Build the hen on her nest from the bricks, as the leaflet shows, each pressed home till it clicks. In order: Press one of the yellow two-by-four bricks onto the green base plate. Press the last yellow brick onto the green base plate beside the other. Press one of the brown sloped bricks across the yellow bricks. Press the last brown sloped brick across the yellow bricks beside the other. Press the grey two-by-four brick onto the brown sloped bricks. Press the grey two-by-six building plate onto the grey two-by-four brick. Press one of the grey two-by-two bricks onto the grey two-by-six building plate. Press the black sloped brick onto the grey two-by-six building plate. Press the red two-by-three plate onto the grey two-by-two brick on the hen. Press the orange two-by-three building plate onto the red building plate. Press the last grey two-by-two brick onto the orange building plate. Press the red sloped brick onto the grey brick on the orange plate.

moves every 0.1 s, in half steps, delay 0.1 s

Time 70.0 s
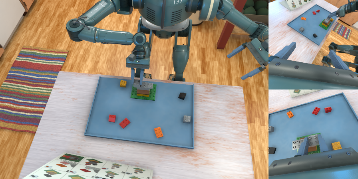C560 R487717387489573433401500516039e419670436 L596687386426564480473499596110e649705449

hold
hold
R500498500
R500488500
R503474500500498500500
R517452497500490500500e500470500
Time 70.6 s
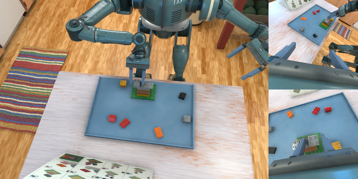C560 R487715386489573433401500516048e419669436 L596687386426564480473499596110e649705449

R534440495500480500500e504460498
R559456491500464500500e513472492
R578486488500452500500e514494488
R588514485500446500500e517514483
R589528486498444499500e520520483
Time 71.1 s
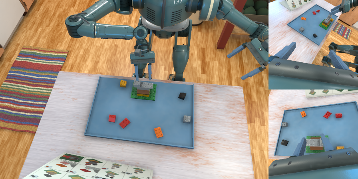C560 R500706384509573433401500487048e422665433 L596688386426564480473499596110e649705449

R589536486498444499500
R589536486500444500500
R589536486501444498500
R588536488501444498500
R588538488500444497500e542514473
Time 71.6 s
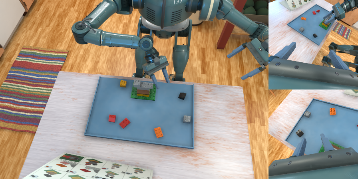C560 R524715380540574445419500441048e430671428 L596687386426564480473499596110e649705449

R589538486498444499500
R584536487498448499500
R571534490500454500500
R544532495501472498500
R520528497500486500500
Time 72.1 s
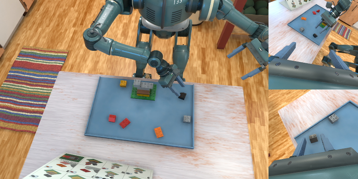C560 R544724377560573468453499412048e443674421 L596687386426564480473499596110e649705449

R506518499
hold
hold
hold
R498508499
R498516499501502498500
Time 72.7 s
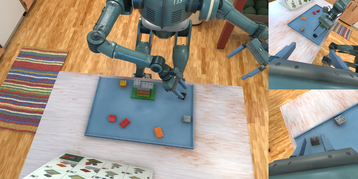C560 R546727377561573470456499410048e443676421 L596687386426564480473499596110e649705449

R500528500
R500536500
R500534500
R500524500502500501500
hold
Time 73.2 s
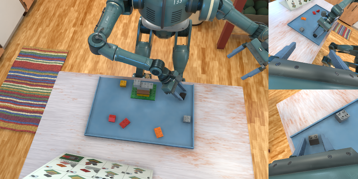C560 R546734377561573470455500411048e444680421 L596687386426564480473499596110e649705449

hold
hold
R500500500500500500460
R500500500500500500460
R500500500500500500460
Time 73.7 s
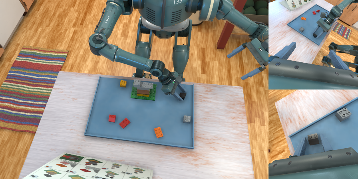C560 R546735377561574470455501411035e444681421 L596687386426564480473499596110e649705449

R500500500500500500465
hold
hold
R498494499
R497482500
R489460502500498500500e486470502
